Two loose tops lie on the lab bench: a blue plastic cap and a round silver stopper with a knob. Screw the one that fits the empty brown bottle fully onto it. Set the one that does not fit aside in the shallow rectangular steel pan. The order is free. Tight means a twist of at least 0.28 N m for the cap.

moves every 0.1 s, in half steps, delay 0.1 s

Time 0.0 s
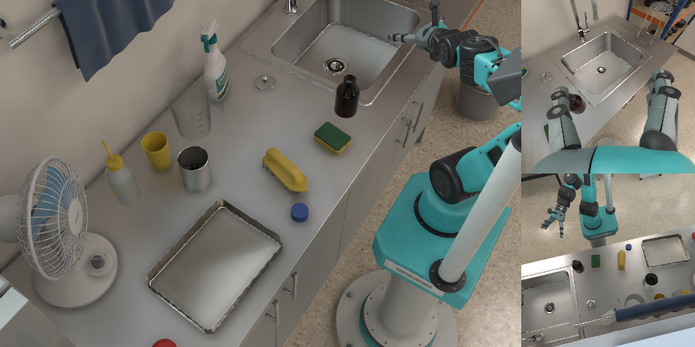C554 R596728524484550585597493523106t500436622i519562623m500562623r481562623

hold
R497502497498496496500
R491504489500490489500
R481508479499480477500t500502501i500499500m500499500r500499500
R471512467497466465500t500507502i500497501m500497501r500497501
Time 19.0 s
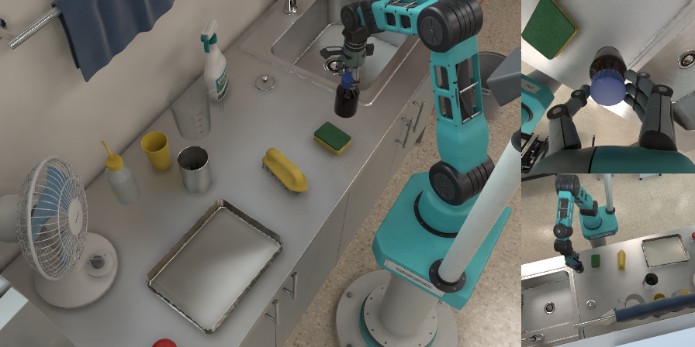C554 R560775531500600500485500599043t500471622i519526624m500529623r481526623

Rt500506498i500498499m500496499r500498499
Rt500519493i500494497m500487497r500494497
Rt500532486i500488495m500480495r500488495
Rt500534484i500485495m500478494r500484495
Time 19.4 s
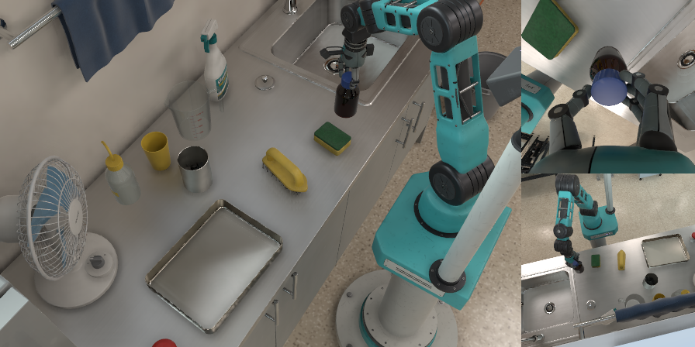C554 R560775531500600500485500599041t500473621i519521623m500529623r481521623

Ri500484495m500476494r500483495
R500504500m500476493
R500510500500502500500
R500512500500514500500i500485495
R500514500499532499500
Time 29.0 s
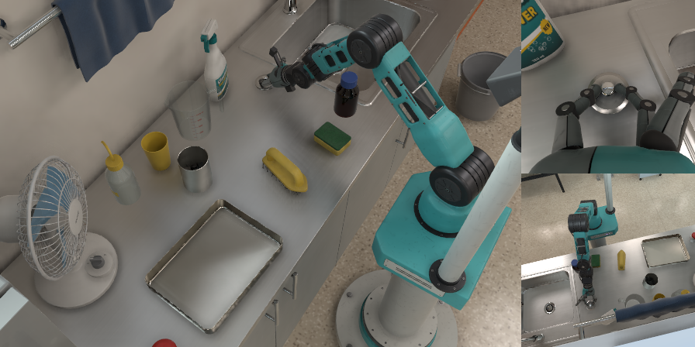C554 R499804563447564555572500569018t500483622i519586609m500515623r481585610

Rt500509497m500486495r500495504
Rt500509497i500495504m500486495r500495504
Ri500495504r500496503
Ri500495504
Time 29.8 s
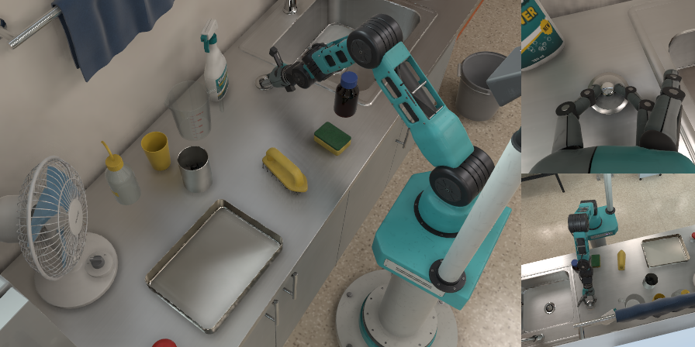C554 R499804563447564555572500570016t500484622i519574618m500514623r481575617

R495464470500490500500t500509497i500496502r500496503
R491454451500488500500
R487450430500484500500r500499500
R482452414500482500500i500497501r500502498
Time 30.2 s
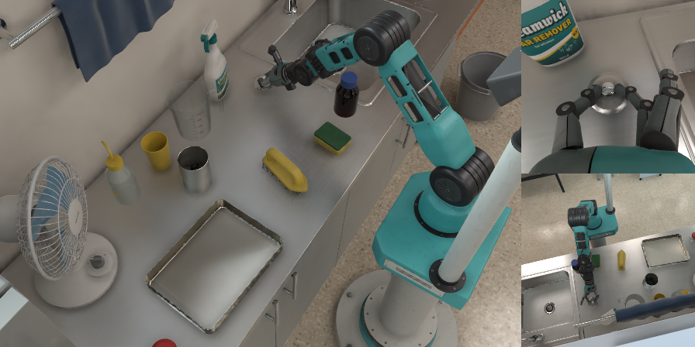C554 R498795554442564551566500575016t500484622i519570620m500514623r481572620

R482460406500482500500
R481468400500480500500i500497501
R480474399500480500500
R478478397499482499500
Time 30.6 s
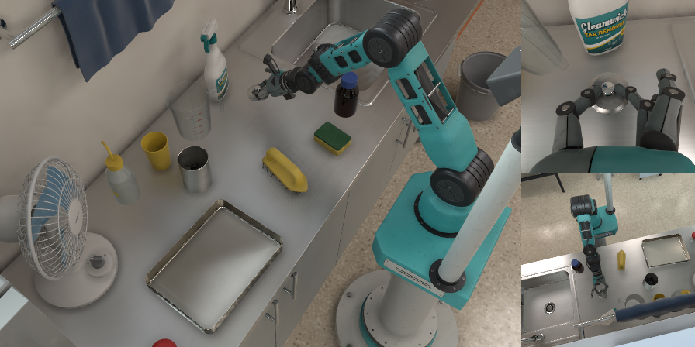C554 R493787533436563543555500584016t500484622i519567621m500514623r481570620

R480482396499482499500
R480484396500480500500
R480486396499480501500
R480488396499480501500
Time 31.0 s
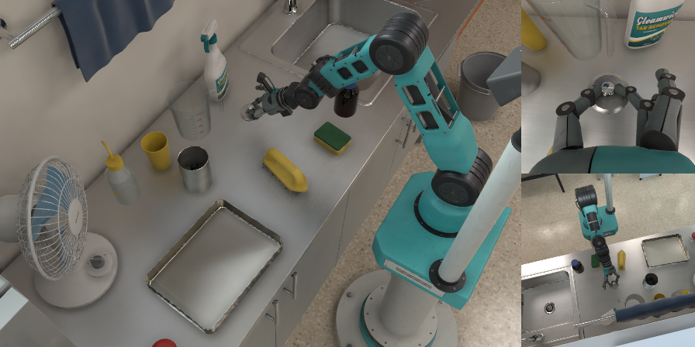C554 R489783511430564533543500591016t500484622i519566621m500514623r481570620

R480490396500480500500
R478492395500482500500
R478494395500482500500
R478496395500480500500
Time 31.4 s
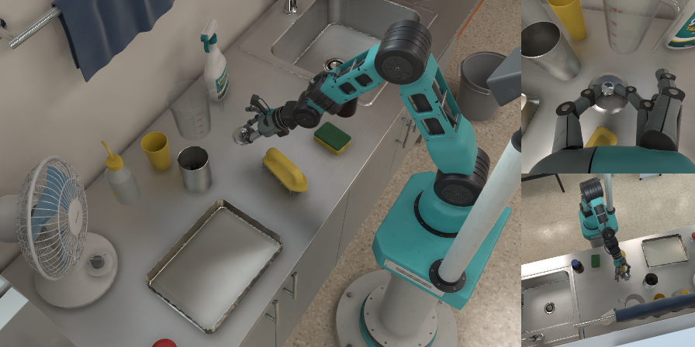C554 R484781487426564523529500596016t500484622i519566621m500514623r481570620

R478496395499480499500
R478496395499480499500
R480498396500482500500
R480500396500482500500
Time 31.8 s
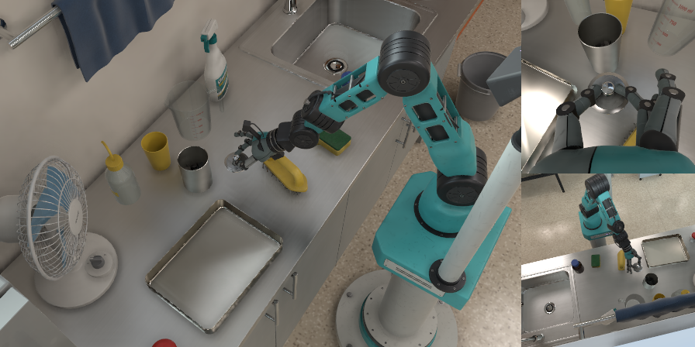C554 R479781464424564512515500599016t500484622i519566621m500514623r481570620

R478502395500480500500
R478506395499480501500
R480508396499482501500
R480508396500482500500
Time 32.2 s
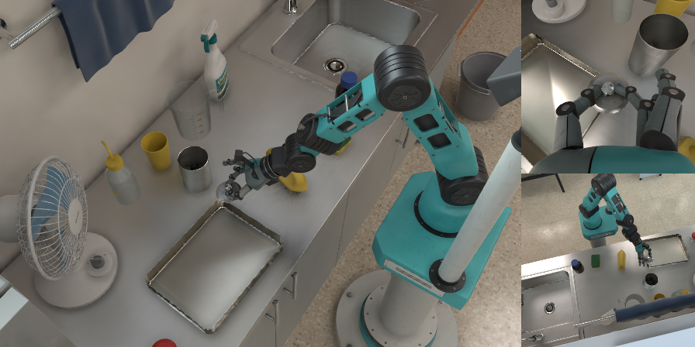C554 R475781444423564502503500600016t500484622i519566621m500514623r481570620

R480510396500480500500
R480516396500480500500
R480522402500482500500
R480526410500482500500
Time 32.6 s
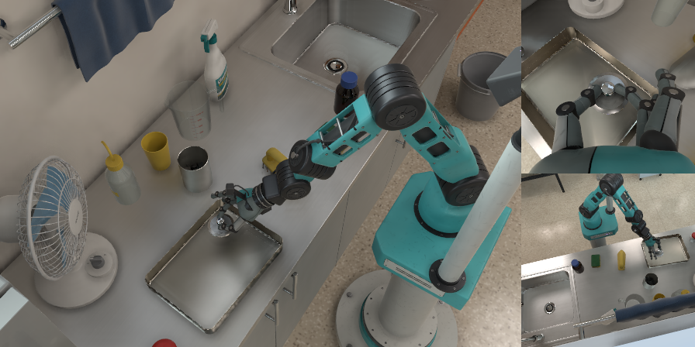C554 R471784421424564491488500599016t500484622i519566621m500514623r481570620

R485528428500484500500
R490528449500488500500
R493522469
R497514486499496501500
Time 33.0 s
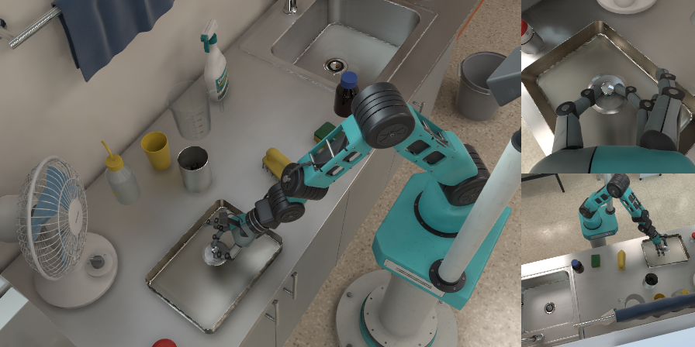C554 R467790404425564483477499597016t500484622i519566621m500514623r481570620

R500508494
hold
hold
hold
R500506500
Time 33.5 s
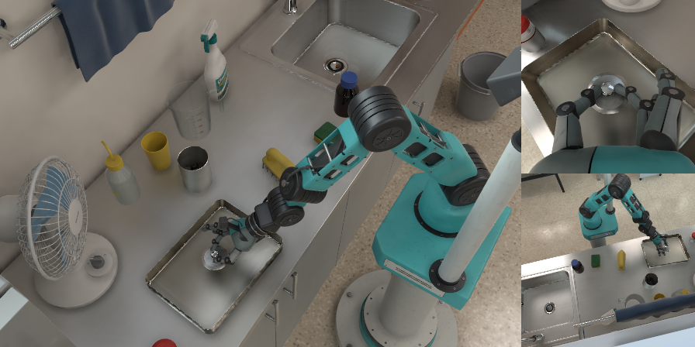C554 R467792403425563481476500597016t500484622i519566621m500514623r481570620

R500514500
R500526500
R500536500
R500538500
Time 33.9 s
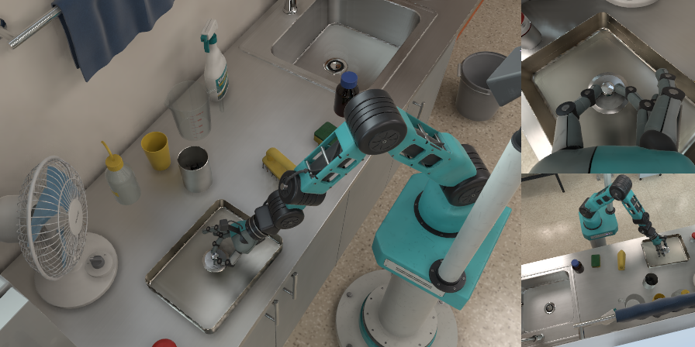C554 R467796403425563481476500597016t500484622i519566621m500514623r481570620

R500534500
R500526500
R500518500
R500510500
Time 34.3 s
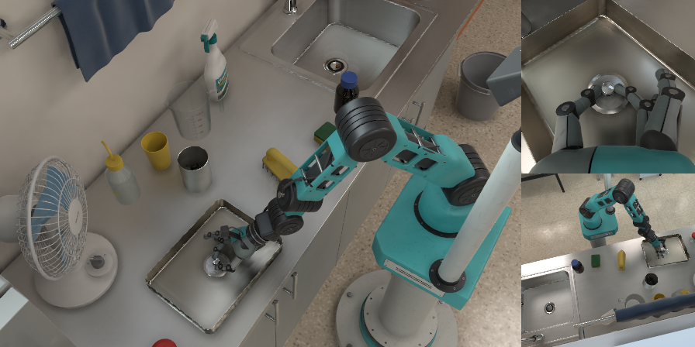C554 R467803403425563481476500597016t500484622i519566621m500514623r481570620

R500506500
hold
hold
R501502501t500504499m500493498r500502499
R501500501t500501500m500499500r500501500
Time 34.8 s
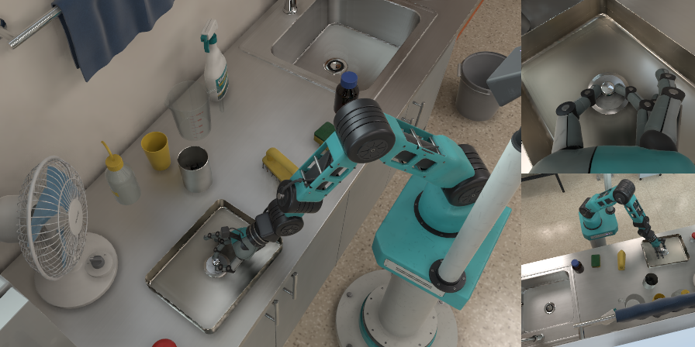C554 R467803403425563481476500597016t500484622i519566621m500514623r481570620

R500500500t500499500m500501500
R500500500
Rt500499500m500501500r500499500
Rt500499500i500501499m500501500r500501500
Rt500495500i500505498m500505500r500503498
Rt500492499i500510495m500507499r500509494
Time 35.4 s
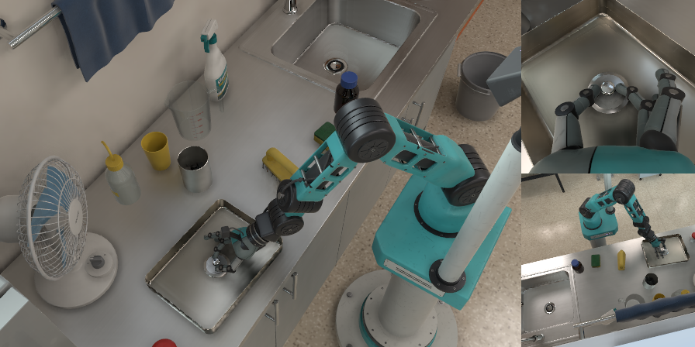C554 R467803403425563481476500597020t500482622i519566621m500516624r481570620

Rt500494500i500515491m500506500r500510493
Rt500497500i500512492r500510493
Rt500499500i500510493r500509493
R500498500t500499500i500506495m500501500
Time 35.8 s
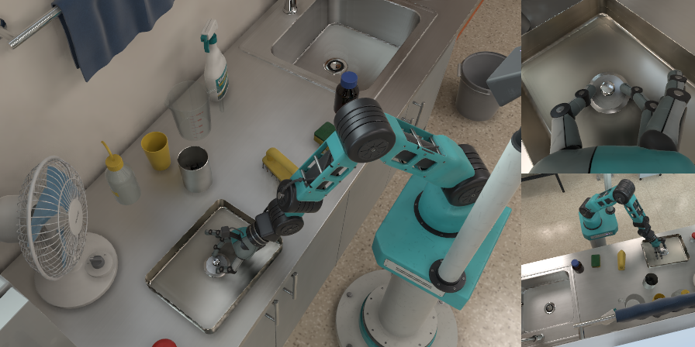C554 R467803403425563481476500597032t500476622i519579614m500523623r481580614

R500492500
R500486500i500502498
R503472500t500498500m500502500r500501499
R504460501t500499500m500501500
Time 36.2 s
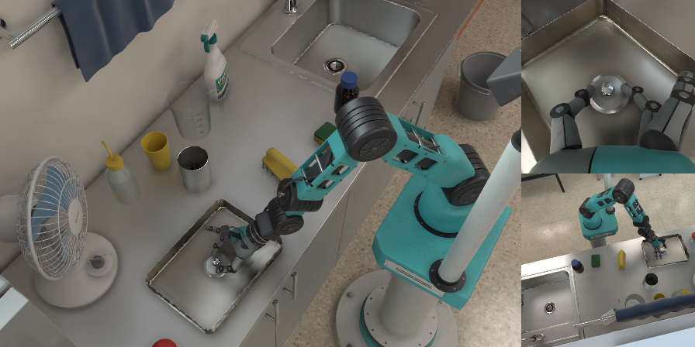C554 R467801403425563481476500597034t500475622i519585609m500524623r481585609

R504450501t500496500m500504500
R507444501t500499500m500501500
R510440501t500496500m500504500r500502498
R511440502t500499500m500501500
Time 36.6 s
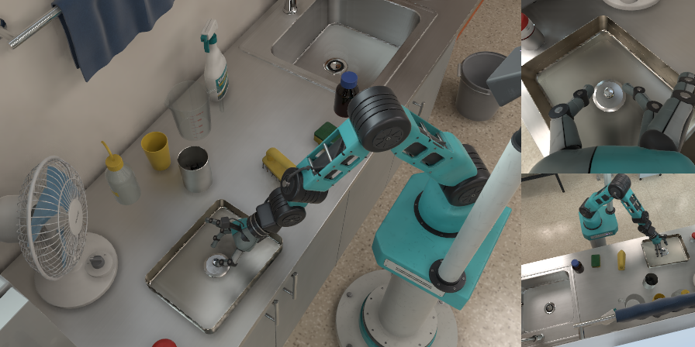C554 R468791403425563481476500597038t500473622i519586609m500526623r481585610

R513440504t500495500m500504500
R514440505t500499500m500501500
R513448504t500496500m500504500
R511456502t500499500m500501500
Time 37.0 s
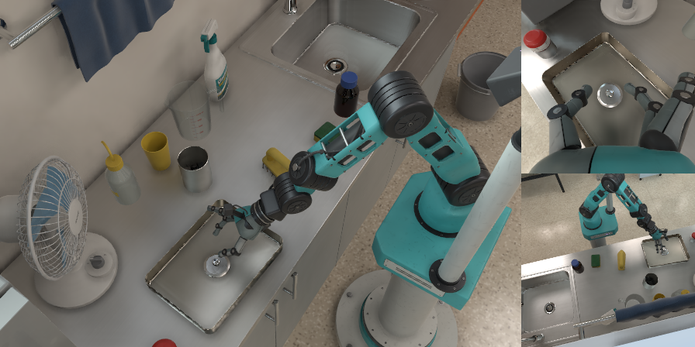C554 R471778404425563481476500597043t500470622i519586609m500529623r481585610

R509468503t500495500m500504500
R507480501t500494500m500506500
Rt500494500
R500498500
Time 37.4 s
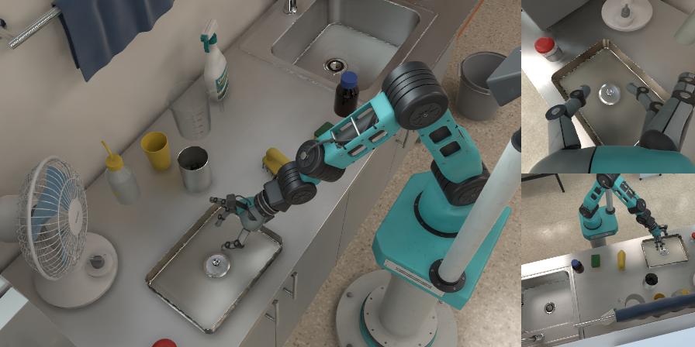C554 R473771405425563481476500597050t500467622i519586609m500532623r481585610

hold
hold
hold
hold
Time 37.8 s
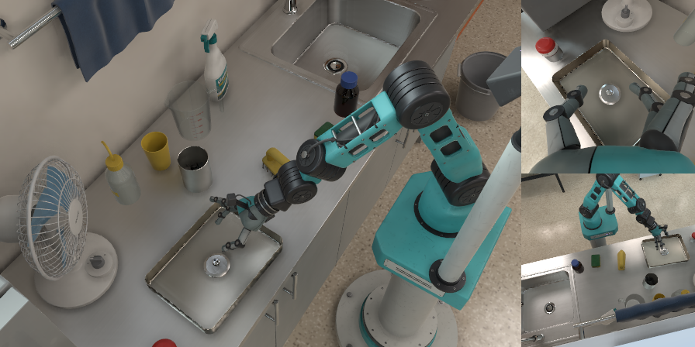C554 R473770405425563481476500597057t500463622i519586609m500535623r481585610

hold
hold
hold
hold
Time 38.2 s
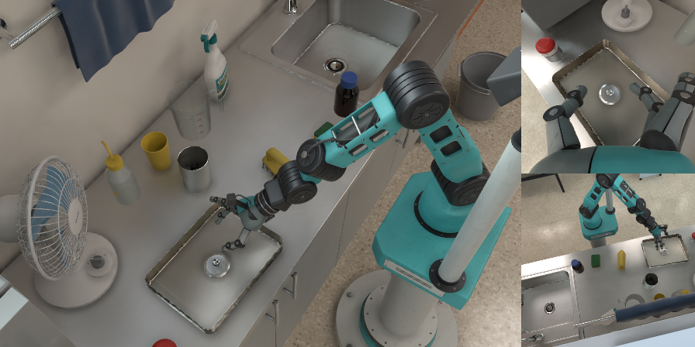C554 R473770405425563481476500597057t500463622i519586609m500535623r481585610

done
